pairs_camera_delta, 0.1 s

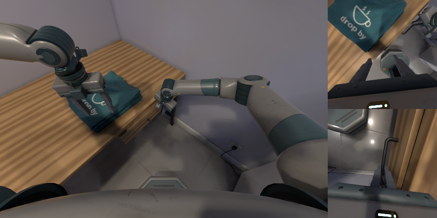R -12 18 857, -14 48 87, -75 -62 22, 12. L -252 6 508, 0 57 82, 99 -14 9, 81. Base. Head 0 55. Camera 1424, 0 -57 -82

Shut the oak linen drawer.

R: position x=-4 y=-2 z=+2 rotation rx=+1.0 ry=-0.1 rz=+0.6 grip=-12 | L: position x=+0 y=+0 z=+0 | base forward=+0 left=+0 turn_left=+0.0 | head pan=+0.1 tilt=-0.2
